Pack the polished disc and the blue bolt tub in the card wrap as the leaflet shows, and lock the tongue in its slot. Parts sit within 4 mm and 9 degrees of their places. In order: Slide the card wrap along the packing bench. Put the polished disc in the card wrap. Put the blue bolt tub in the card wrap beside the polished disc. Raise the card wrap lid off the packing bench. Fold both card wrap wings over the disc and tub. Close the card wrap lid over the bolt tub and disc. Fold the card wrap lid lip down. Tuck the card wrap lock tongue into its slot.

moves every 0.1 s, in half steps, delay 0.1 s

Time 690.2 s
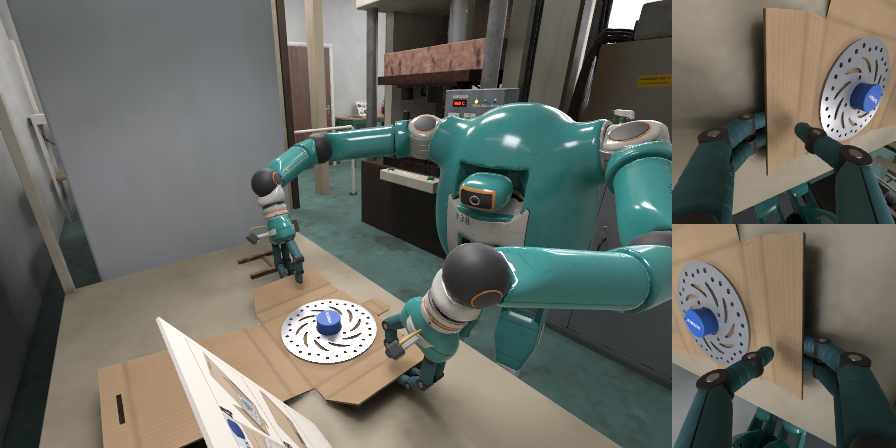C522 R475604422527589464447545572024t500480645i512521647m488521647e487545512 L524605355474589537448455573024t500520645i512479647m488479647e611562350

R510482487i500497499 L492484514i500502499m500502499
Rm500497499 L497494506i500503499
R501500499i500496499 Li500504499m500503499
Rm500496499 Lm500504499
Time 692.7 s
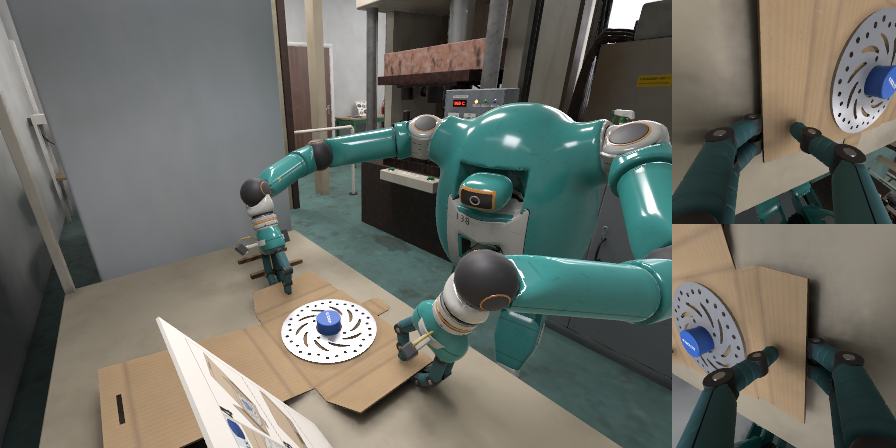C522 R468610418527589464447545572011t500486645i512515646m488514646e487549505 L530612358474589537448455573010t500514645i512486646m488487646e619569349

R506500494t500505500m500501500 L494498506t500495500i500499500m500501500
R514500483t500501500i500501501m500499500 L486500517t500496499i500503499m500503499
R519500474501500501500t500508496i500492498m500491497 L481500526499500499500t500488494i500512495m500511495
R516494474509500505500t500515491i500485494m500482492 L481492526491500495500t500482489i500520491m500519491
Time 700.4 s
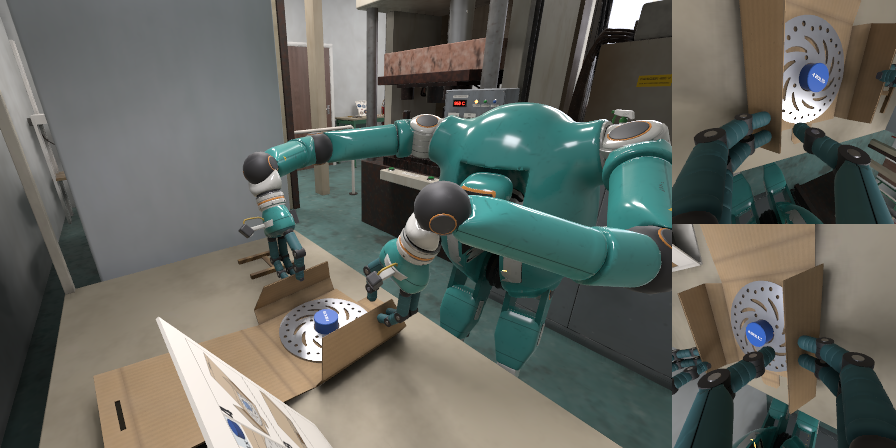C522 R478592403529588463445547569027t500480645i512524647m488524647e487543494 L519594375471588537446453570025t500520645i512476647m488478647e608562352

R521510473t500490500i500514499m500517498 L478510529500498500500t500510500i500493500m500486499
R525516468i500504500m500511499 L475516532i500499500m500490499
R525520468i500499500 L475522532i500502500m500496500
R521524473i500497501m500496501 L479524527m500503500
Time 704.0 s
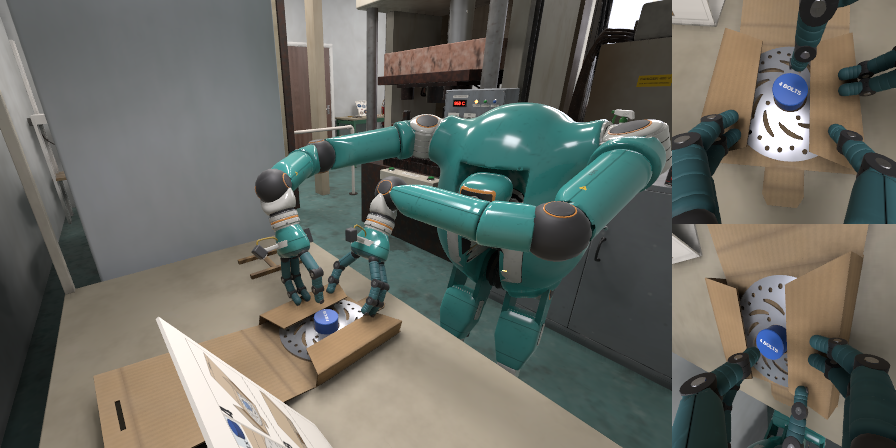C522 R486599393529588463444547568054t500465646i512536646m488535647e488547486 L506604395459582459435506576098t500559645i512442647m488444647e587559370

Ri500508501m500501500 Lm500502500
hold
R486496503499502501500
R459474502492506509500 Lm500499500
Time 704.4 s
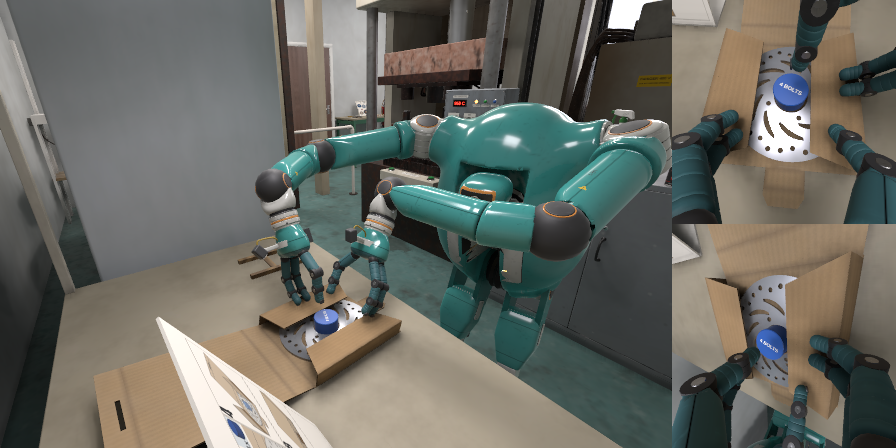C522 R486599393529588463444547568054t500465646i512536646m488535647e488547486 L506604395460582459435506576097t500559645i512442647m488445647e586559371

R433460497486510514500m500499500
R422468489486512517500i500496500
R416486481486512517500i500492499 Lm500499500
R417500471485510516500i500492499 Lm500499500
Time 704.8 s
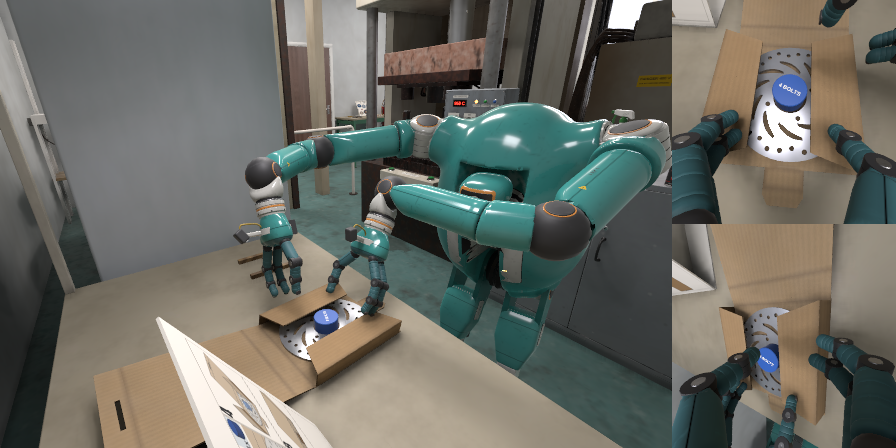C522 R473593392518587455444547568057t500465646i512542647m488535647e488544488 L506604395459581459435506576097t500558645i512442647m488444647e586559370

R419512466486510517500
R424522461486510517500 Lm500498500
R430530455486510517500
R437538450485512519500 Lt500501500m500498499
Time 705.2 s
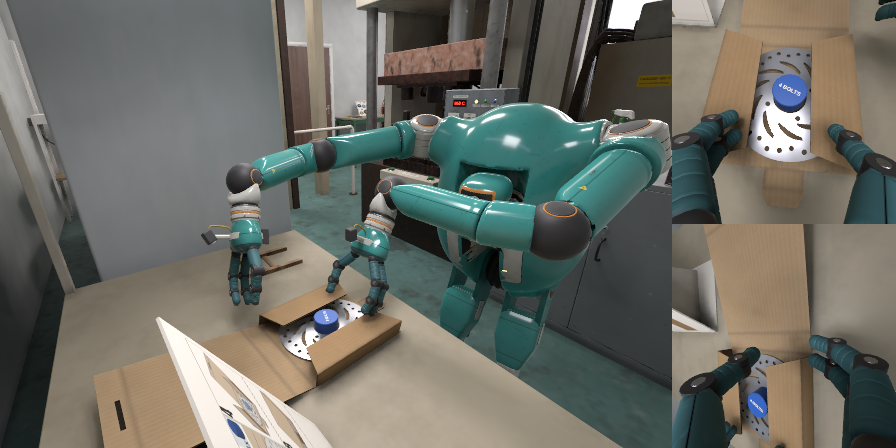C522 R455595385504583445444548567053t500465646i512535647m488535647e490546481 L506604395459581459435505576097t500558645i512442647m488444647e587559370

R451536456488510516500 Lm500498499
R475522476495506509500 Lm500497499
hold
R499500499 Lm500498500
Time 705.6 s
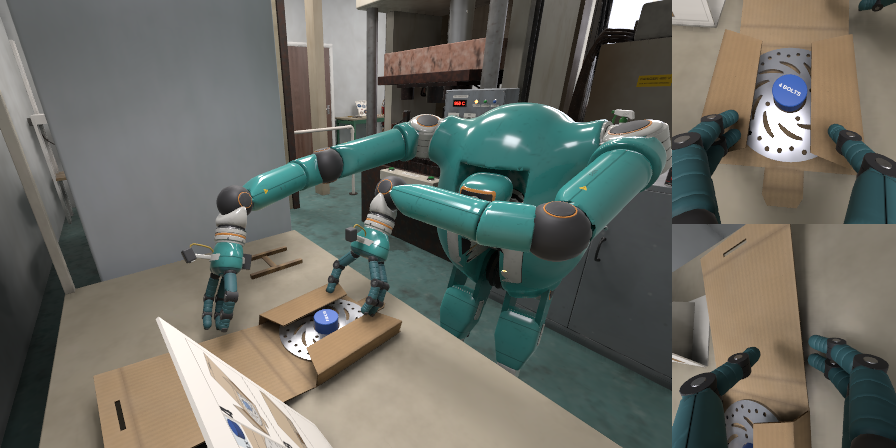C522 R444601376493579439444548567053t500465646i512535647m488535647e494551471 L506604395459582459435505576098t500558645i512442647m488443646e587559370

hold
hold
hold
R517482502513502504500
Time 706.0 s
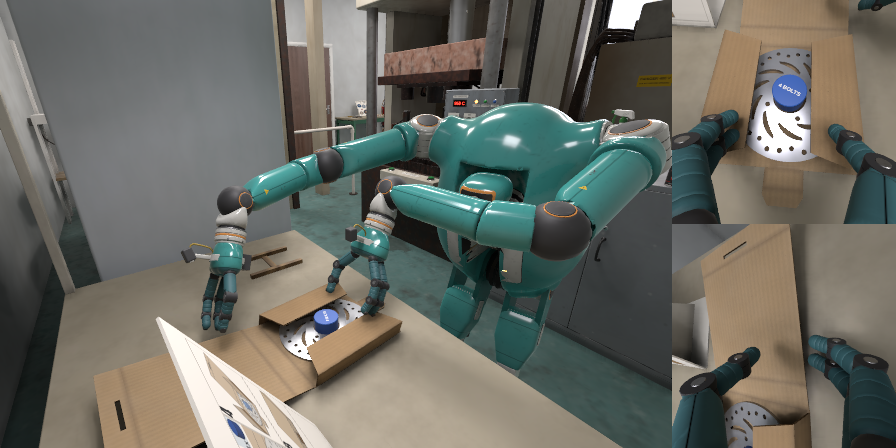C522 R444601376492579439444547568053t500465646i512535647m488535647e494551471 L506604395459581459435505576099t500558645i512442647m488442646e587559370

R533466506526504508500
R543466510533504509500 Lm500500501
R551482513534506508500
R555488514534506508500
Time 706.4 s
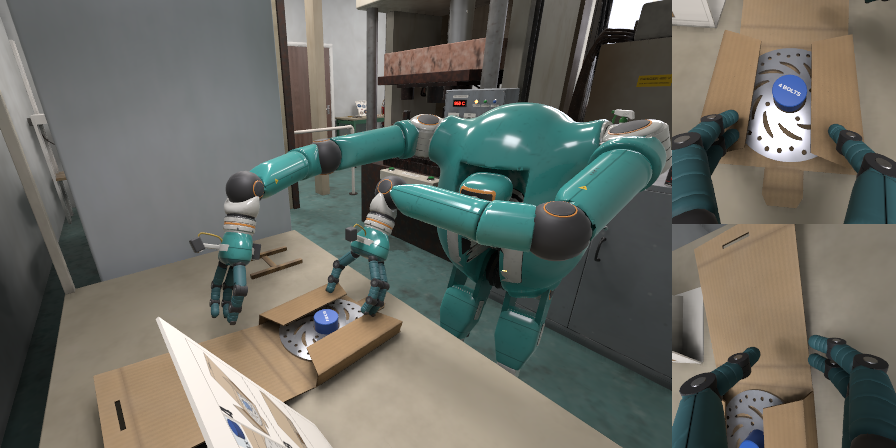C522 R450596378487587452443533575053t500465646i512535647m488535647e493544471 L506604395459581459435505576099t500559645i512442647m488442646e587559370

R555494514533504509500
R555500514533504509500
R555504514534506508500
R555508514534506508500 Lm500501500
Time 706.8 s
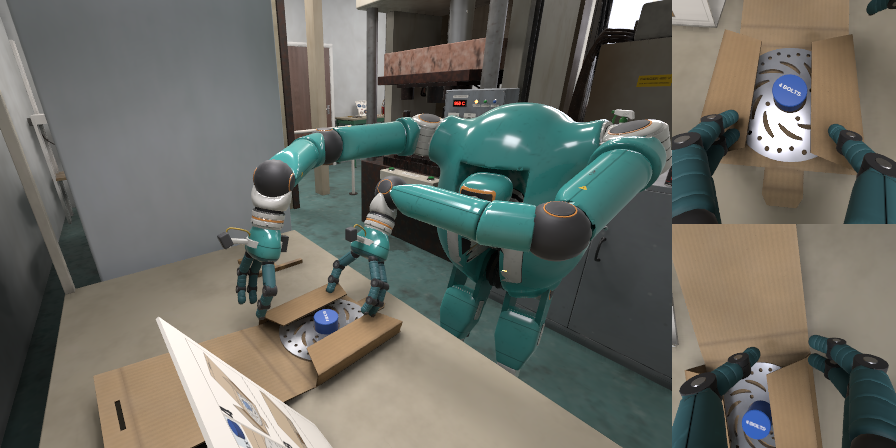C522 R463595382479595476445509583053t500465646i512535647m488535647e494537468 L506604395459581459435505576099t500559645i512442647m488442647e587559370

R554514513531504508500
R545526510531504508500
R536534509531504508500
R520528505520504505500
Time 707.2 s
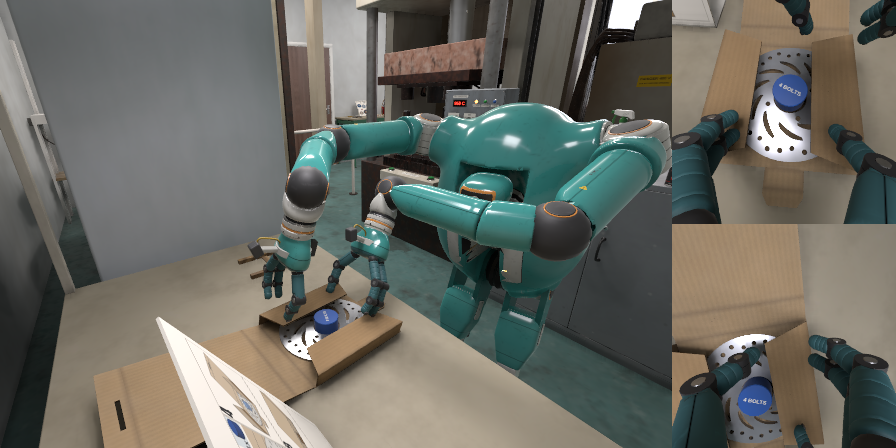C522 R474599385473596501448485584053t500465646i512535647m488535647e499536458 L506604395459581459435505576099t500559645i512442647m488442647e587559370

R504518504507502501500
R495510509
R492504511 Lm500501500
R488500513 Lm500501499
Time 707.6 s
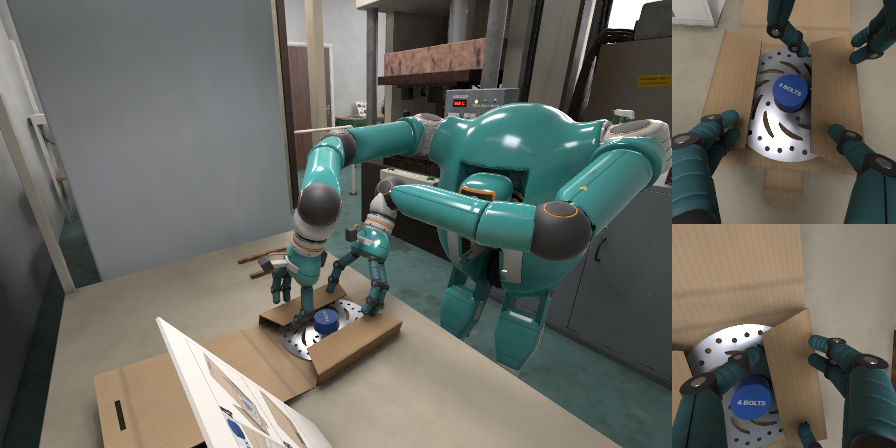C522 R476603387471595510450476583053t500465646i512535647m488535647e502537455 L506604395459581459435505576099t500559645i512442647m488442647e587559370

R486500514
R488502516 Lt500500501
R488502516
R489502512t500504500
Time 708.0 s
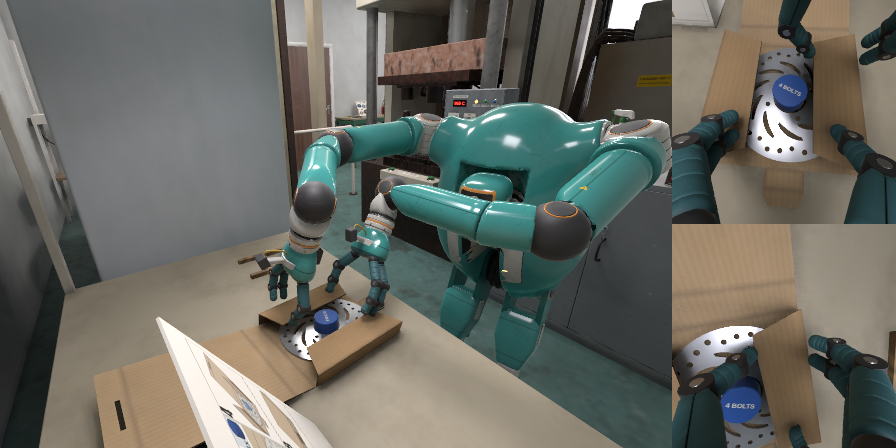C522 R474603390471595509450477583056t500462646i512535647m488535647e500537458 L506604395459581459435505576101t500561645i512442647m488442646e587559370

Lt500497501m500502501
Rt500506499 Lt500496500
Rt500506499
Rt500507499 Lt500496500
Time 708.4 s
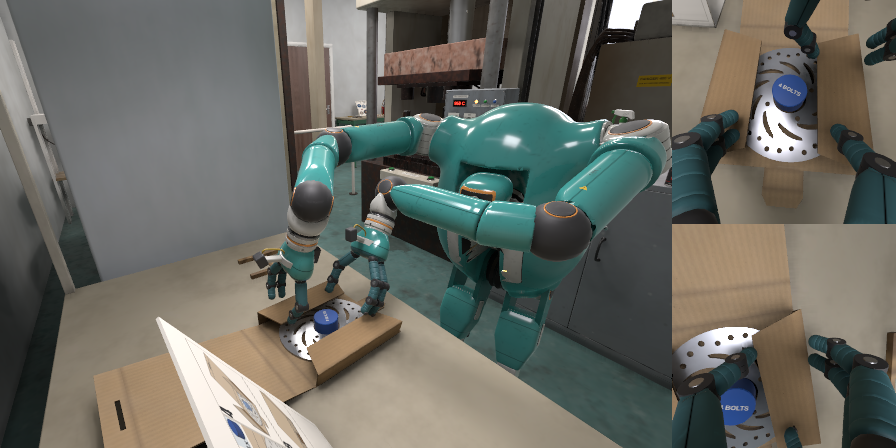C522 R473603391471595509450477583056t500461646i512535647m488535647e499537459 L506604395459581459435505576101t500561646i512442647m488442646e587559370

Lt500496500
Rt500507499 Lm500502501
hold
hold
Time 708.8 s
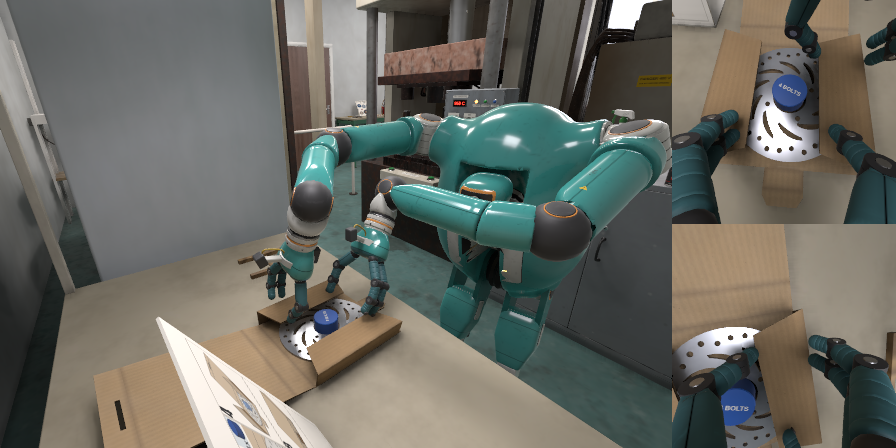C522 R473603391471595509450477583054t500463645i512535647m488535647e499537459 L506604395459581459435505576099t500559645i512442647m488442646e587559370

hold
R494502506
R492502509t500506500
R492500509
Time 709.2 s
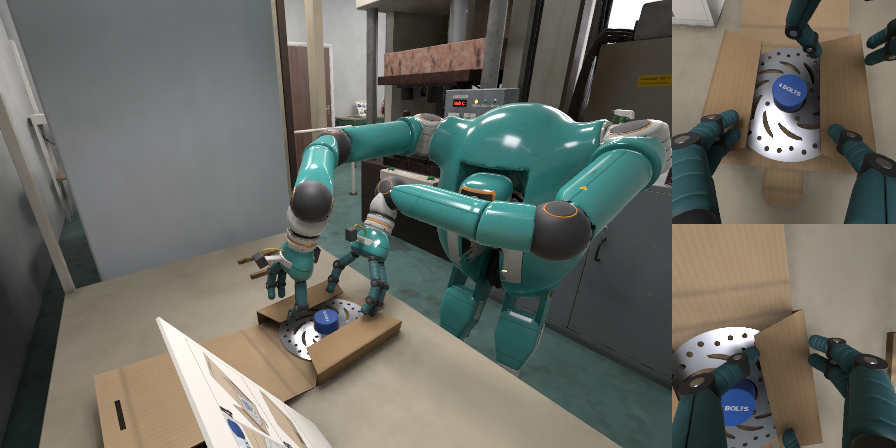C522 R473603391471595509450477583054t500464645i512535647m488535647e499537459 L506604395459581459435505576098t500558645i512442647m488443647e587559370

R496498504
R503492494 Lt500498501m500501500
R505482489499500499500
R493472485487498496500t500501500
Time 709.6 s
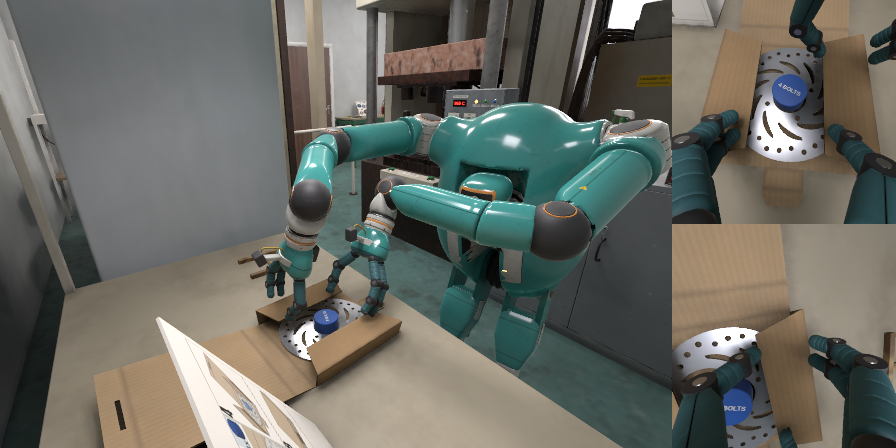C522 R473602391471595509450476583050t500467646i512535647m488535647e499537459 L506604395459582459435505576097t500557645i512442647m488443647e587559370

R473466485473496494500t500496500
R459472485469496492500 Lt500501500
R452484484467494491500t500496500 Lt500502500
R447494480467494491500 Lt500503500
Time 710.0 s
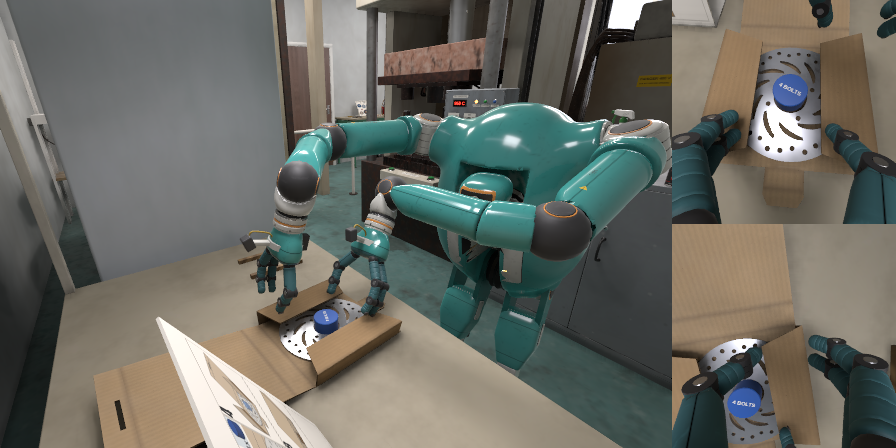C522 R468595387475596493447492585051t500466645i512535647m488535647e496534465 L506604395459581459435506576095t500555646i512442647m488443647e587559370

R446498479467496491500 Lt500503499m500499500
R447502480467496491500 Lt500503499
R447508480466496492500 Lt500503499
R449514478466494492500
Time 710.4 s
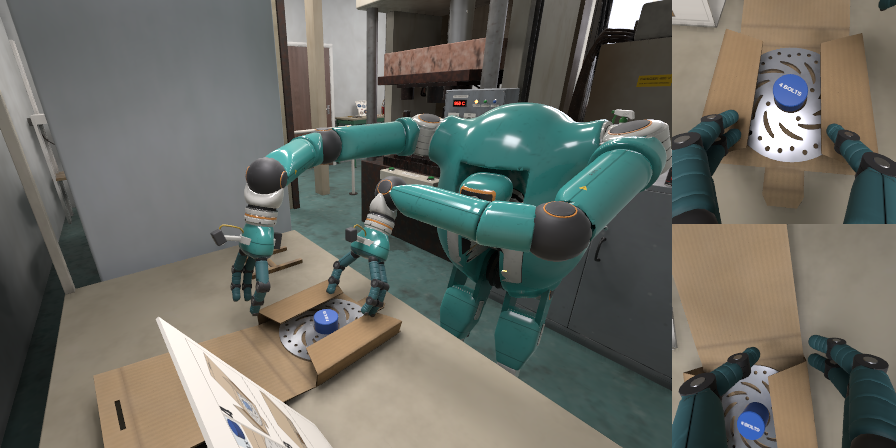C522 R457594382482593468445517582053t500465645i512535647m488535647e493538471 L506604395459582459435506576097t500557646i512442647m488443647e587559370

R451518478467494491500 Lt500503500
R459528482467496491500
R469536487469496492500
R480526492480498498500
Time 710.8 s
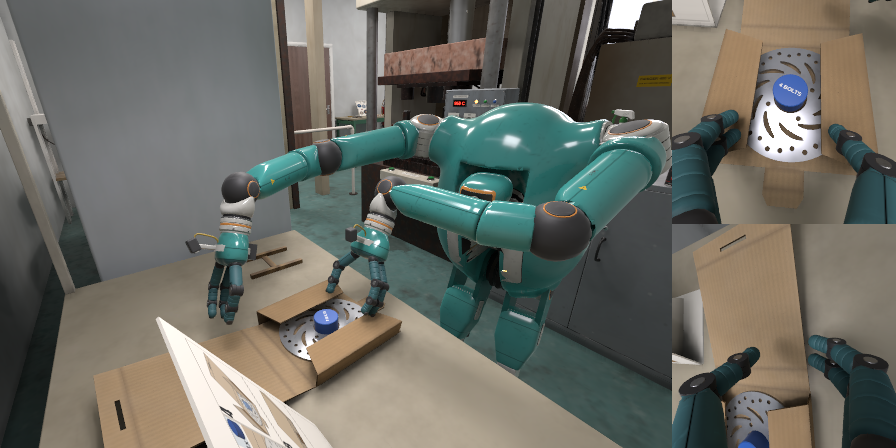C522 R446598377490583445444541572053t500464645i512535647m488535647e493547471 L506604395459581459435506576099t500559646i512442647m488443647e587559370

R493510496
Lm500499500
hold
hold
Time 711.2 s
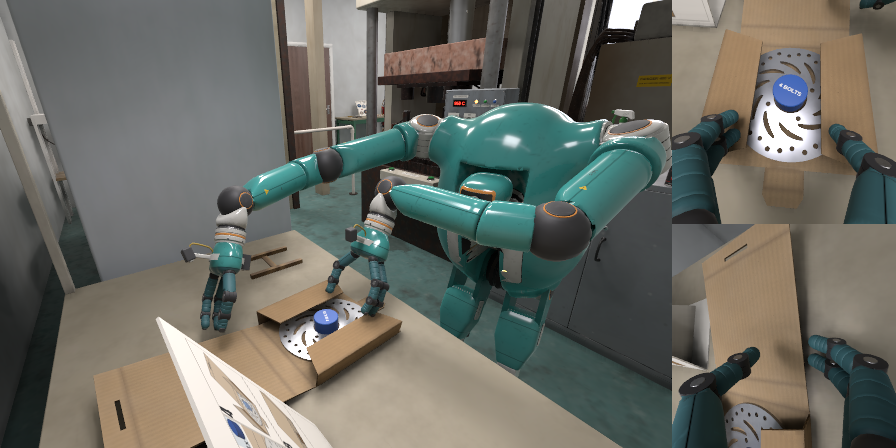C522 R444601376491578438444548568053t500464645i512535647m488535647e493551472 L506604395459581459435506576099t500560646i512442647m488443647e587559370

R499518499 Lt500503499i500497500m500496499
R498530493 Lt500504499
R504528487 Li500498500m500495499
R510518484
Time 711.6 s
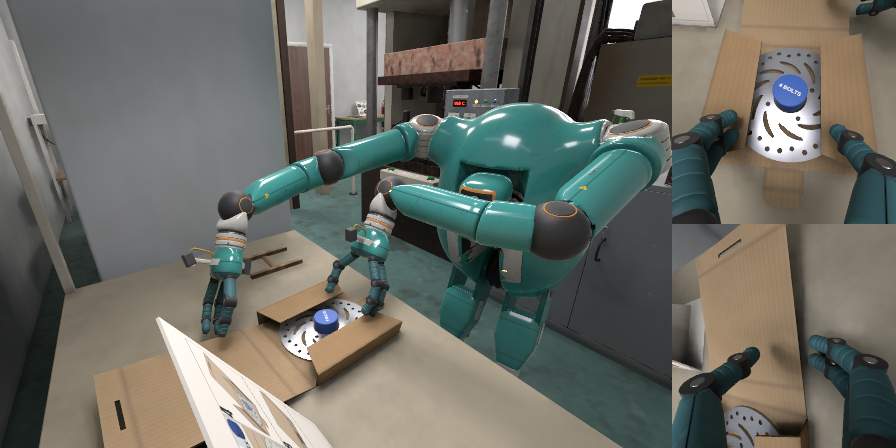C522 R443605375491578438444547568053t500464645i512535647m488535647e495552470 L506604395459581459435506576103t500561645i512441647m488441646e587559370

R512510481 Lm500497500
R515502481 Lt500502500
R519500483500494503500 Lm500499501
R524496487497486506500 Lm500500501
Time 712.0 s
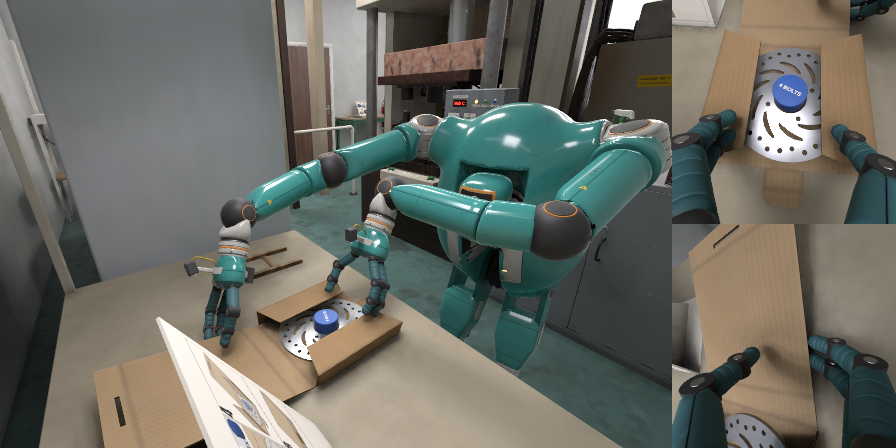C522 R446606372491578438444547568053t500464645i512535647m488534646e496553467 L506604395459581459435506576106t500562645i512440647m488438646e587559370

R518484493495478509500 Lm500501501
R510474501493474510500i500498500 Lt500501500
R507472504495472511500 Lt500500501m500502500
R507474507495470511500 Lt500499501m500501500
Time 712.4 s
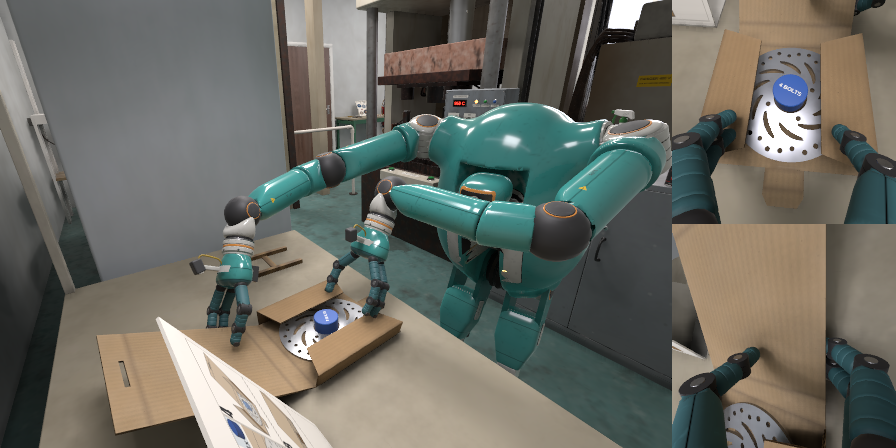C522 R450603371496575434429545555054t500464645i512535647m488535647e495553470 L506604395459581459435506576106t500563645i512440647m488438647e587559370

R509474508495470511500i500498500 Lt500495501i500503501m500503501
R509476508496470510500 Lt500491501i500506501m500506501
R510474510493470510500 Li500506501
R513472512493470510500i500498500m500498500 Lm500506501
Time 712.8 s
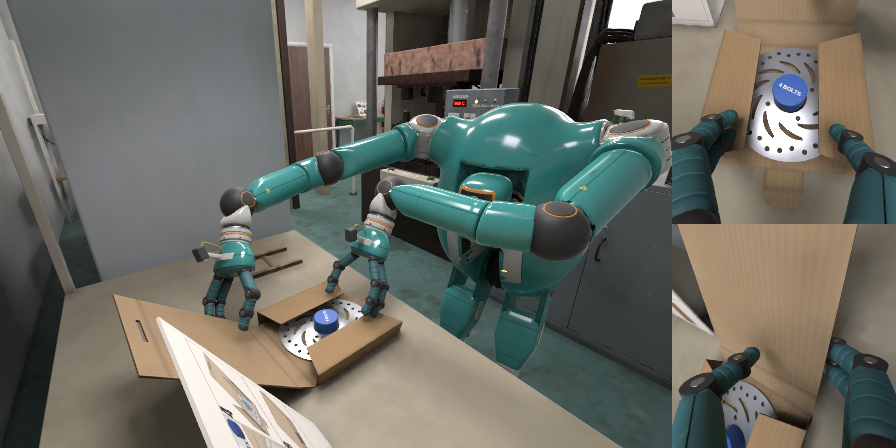C522 R452598372504573432417540538054t500464645i512535647m488536647e494552472 L506604395459582459435506576101t500559646i512443647m488438647e587559370

R513474515493472510500 Lt500498500i500501500
R513472515493472510500 Lt500501500i500498500m500502500
R516472518493470510500m500497499 Lt500503500i500497500
R519472524492470509500m500496499
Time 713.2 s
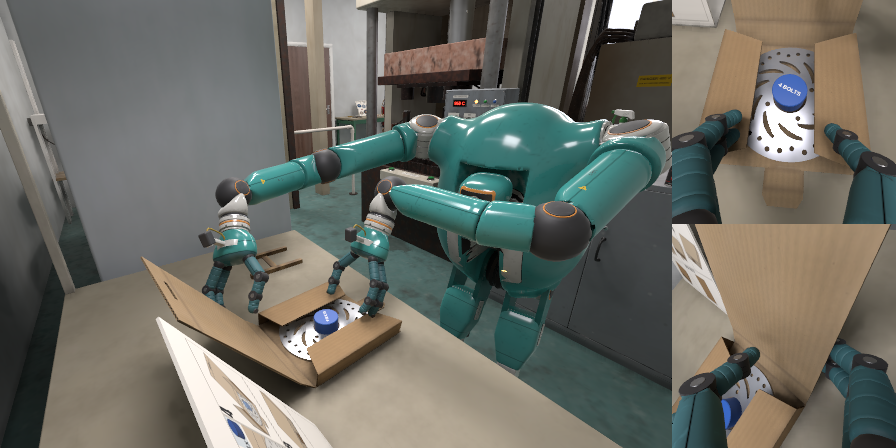C522 R455592375514570429408535516054t500464645i512534647m488536647e492552476 L506604395459582459435506576093t500555646i512446648m488442647e587559370

R520474525492472509500 Lt500504499i500497499m500499500
R517472525493472510500
R520474528493470510500i500501500m500496499 Li500498499
R525478532493470510500m500495499 Lt500503500
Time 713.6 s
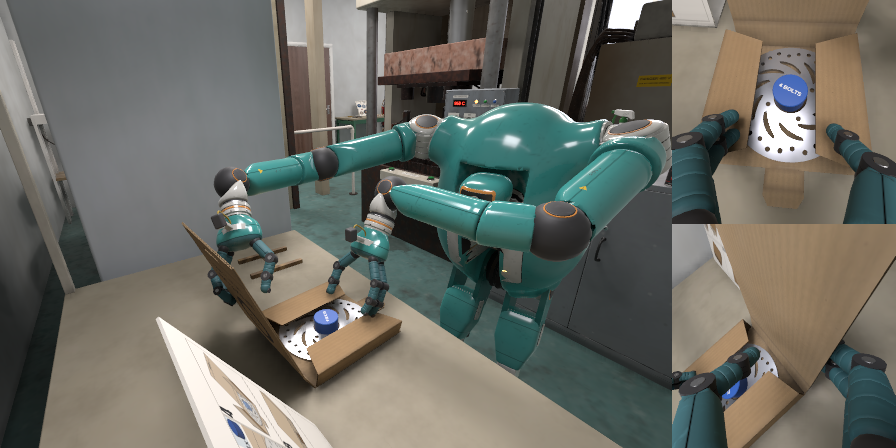C522 R459585380524566429404527493053t500464645i512533647m488536647e490551481 L506604395459581459435506576098t500557646i512442647m488442647e587559370

R525480532493472513500
R525478532493470513500m500495499 Li500499500
R528484532495470511500m500495499 Lm500499500
R526486531495472511500m500495499
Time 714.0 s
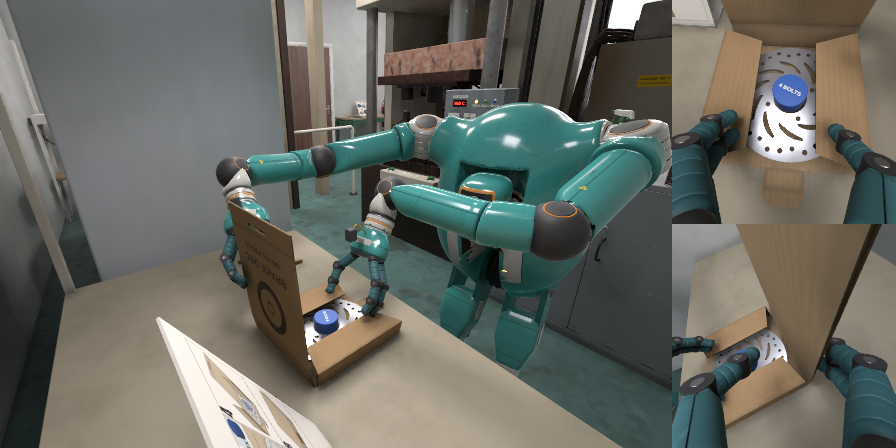C522 R465580387534565432406517470053t500464645i512534647m488535646e489551487 L506604395459581459435506576100t500559646i512441647m488442647e587559370

R525488529495470514500
R525488529496470516500m500495500
R527494529498472517500
R529500531499472518500
